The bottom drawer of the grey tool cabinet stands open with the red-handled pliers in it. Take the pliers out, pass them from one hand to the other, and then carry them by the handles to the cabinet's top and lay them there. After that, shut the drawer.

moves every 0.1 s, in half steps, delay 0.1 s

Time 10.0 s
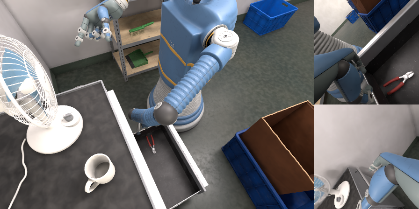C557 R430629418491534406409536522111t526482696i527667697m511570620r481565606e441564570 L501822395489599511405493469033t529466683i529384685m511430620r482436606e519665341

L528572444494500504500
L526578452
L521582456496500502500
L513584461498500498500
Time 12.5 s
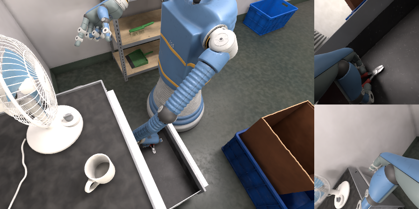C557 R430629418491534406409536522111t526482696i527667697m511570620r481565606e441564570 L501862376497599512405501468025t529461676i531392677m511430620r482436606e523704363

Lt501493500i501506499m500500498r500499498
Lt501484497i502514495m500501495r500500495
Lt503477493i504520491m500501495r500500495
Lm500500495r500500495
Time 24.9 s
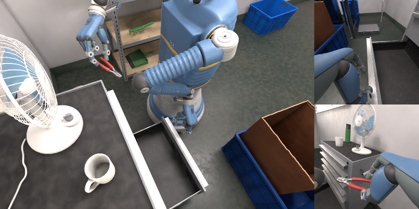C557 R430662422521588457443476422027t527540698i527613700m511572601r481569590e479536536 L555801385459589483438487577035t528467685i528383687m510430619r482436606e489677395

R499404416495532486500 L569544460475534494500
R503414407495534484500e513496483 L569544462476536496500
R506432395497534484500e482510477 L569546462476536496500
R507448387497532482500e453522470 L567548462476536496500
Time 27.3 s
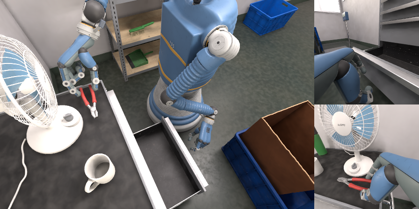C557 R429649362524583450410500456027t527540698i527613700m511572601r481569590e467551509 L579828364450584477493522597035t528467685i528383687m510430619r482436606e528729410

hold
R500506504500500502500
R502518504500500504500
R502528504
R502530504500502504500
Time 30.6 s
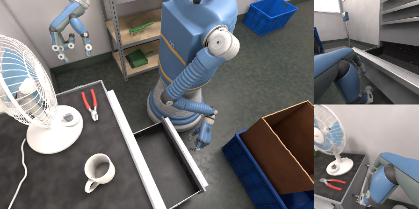C557 R412638401522584450410497457046t526526698i527624700m511570619r481564606e459546548 L579828364450584477493522597035t528467685i528383687m510430619r482436606e528729409

R502498502
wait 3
R502496504
hold
hold
R500498504 L485498493
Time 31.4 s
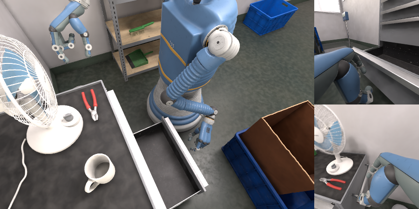C557 R412638401522584451410498457046t526526698i527624700m511570619r481564606e459546549 L579828364450584477493522597035t528467685i528383687m510430619r482436606e528729410

R500498504 L469498486500502498500
L446498476
L435498469
L421496462498500500500e447456488
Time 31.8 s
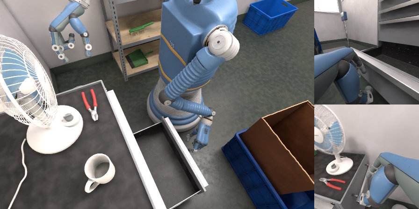C557 R412638402522584451410498457046t526526698i527624700m511570619r481564606e459546549 L573828361450584478494522597035t528467685i528383687m510430619r482436606e525727409

L414496457e443452489
L400496450e441446489
L398496450i500498500e441444485
L400496452e447440464
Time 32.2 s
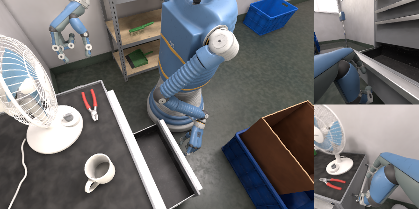C557 R412638402522584451410498457046t526526698i527624700m511570619r481564606e459546549 L556828353450584477493523597034t528467685i529384687m510430619r482436606e513717406

L400496452e454438448
L400496450i500498501
L400496450
L400494452
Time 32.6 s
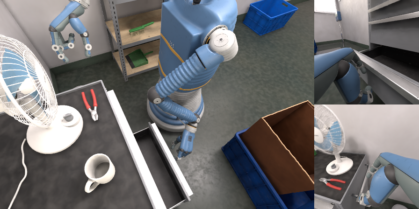C557 R412638402522584451410498457046t526526698i527624700m511570619r481564606e459546549 L541828345450584476493523597035t528467685i528383687m510430619r482436606e507709399

L402496452
L400496452e465448489
L400496452i500499500e469452492
L400494452e471452492
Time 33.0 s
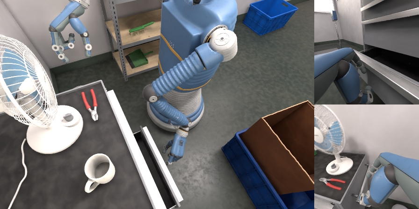C557 R412638402522584451410498457046t526526698i527624700m511570619r481564606e459546549 L522828336450584477493523597035t528467685i528383687m510430619r482436606e500698396

L402494452e475456490
L404494454e477460490
L408494455e481464491
L417494461e485470491
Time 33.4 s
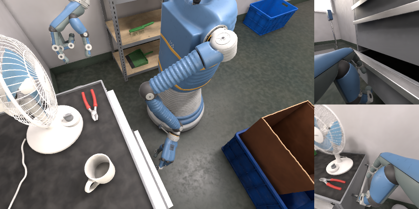C557 R412638402522584451410498457046t526526698i527624700m511570619r481564606e459546549 L507828329450584477493523597035t528467685i528382687m510430619r482436606e496692394

L425494464e489474491
L433496469e491480493
L442494473i500501500e494484495
L450496476e496488494
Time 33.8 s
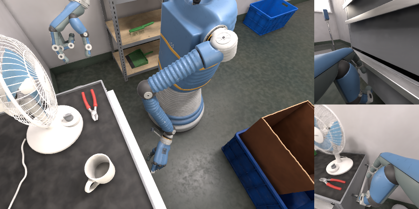C557 R412638402522584451410498457046t526526698i527624700m511570619r481564606e459546549 L495828323450584477493523597035t528467685i528382687m510430619r482436606e494687393

L460496481e498492496
L475496490i500501500
L496494498t500501504i499497507
L523494512t499508512i498489513
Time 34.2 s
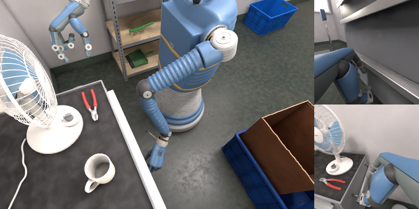C557 R412638402522584451410498457046t526526698i527624700m511570619r481564606e459545549 L488828320451584477494523597035t528467685i528383688m510430619r482436606e493685392

L550492526t498508512i499489512
L582490542t499506507
L596482550t503503502i500500501e507522513
L600474550t503503501i500501499e507522513
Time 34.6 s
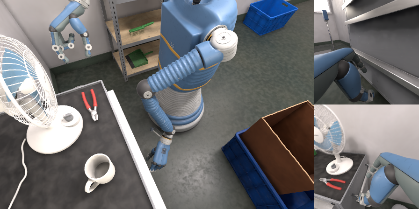C557 R412638402522584451410498457046t526526698i527624700m511570619r481564606e459546549 L498827324451584477494523597050t526476698i527371701m510430619r482436606e494686393

L594470549t502502500i500501498e507520513
L581468540t498501500e505514508
L565472533t497500500e504512506
L540480519
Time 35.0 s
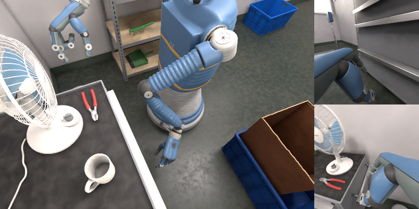C557 R412638402522584451410498457046t526526698i527624700m511570619r481564606e459546549 L515822333451584477494523597051t527479698i527372699m510430619r482436606e495690395

L519490511
hold
hold
hold
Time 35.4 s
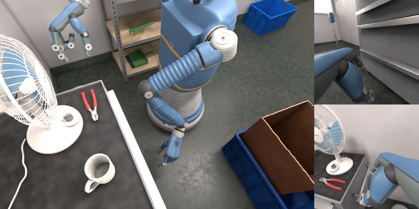C557 R412638402522584451410498457046t526526698i527624700m511570619r481564606e459546549 L517821334450584477494523597051t526478698i527372699m510430619r482436606e495690395

hold
hold
hold
hold
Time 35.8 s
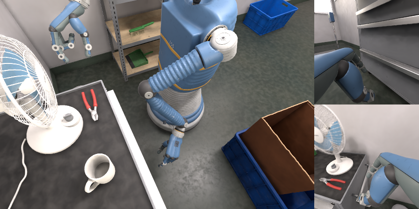C557 R412638402522584451410498457046t526526698i527624700m511570619r481564606e459546549 L517821334450584477494523597051t526478698i527372699m510430619r482436606e495690395

hold
hold
hold
hold
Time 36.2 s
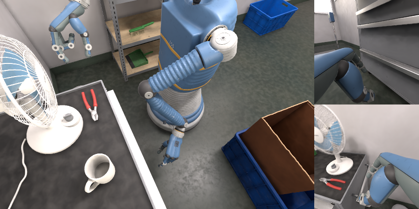C557 R412638402522584451410498457046t526526698i527624700m511570619r481564606e459546549 L517821334450584477494523597051t526478698i527372699m510430619r482436606e495690395

done
